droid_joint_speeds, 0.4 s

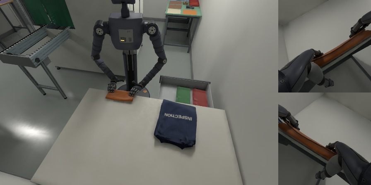R joints -6 26 -55 82 -116 -66 136, 422 -129 793, 92 5 -39, 39 2 92, 85, tips 15 -4 124, 21 97 125, 4 97 125, -12 97 122, -28 97 106. L joints 6 25 -62 75 -128 -53 153, 458 46 793, 83 -41 -39, -34 18 -92, 85, tips 15 3 124, 21 -96 125, 4 -96 125, -12 -97 121, -28 -98 106. Torso joints 760. Base. Camera 1263 143 1767, -66 -2 -75, -2 100 -1

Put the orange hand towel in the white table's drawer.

[-0.04, 0.04, 0.02, 0.15, 0.03, 0.04, -0.09, 0.25, 0.000, 0.015, 0.000, 0.000, -0.019, -0.002, -0.001, -0.015, 0.000, 0.000, -0.016, 0.000, 0.000, -0.009, 0.005, -0.04, 0.06, 0.03, 0.16, 0.04, 0.07, -0.08, 0.27, 0.000, -0.022, 0.001, -0.001, 0.014, -0.001, 0.000, 0.011, -0.002, -0.001, 0.017, 0.000, 0.000, 0.015, 0.007, 0.000, 0.000, 0.000, 0.000]
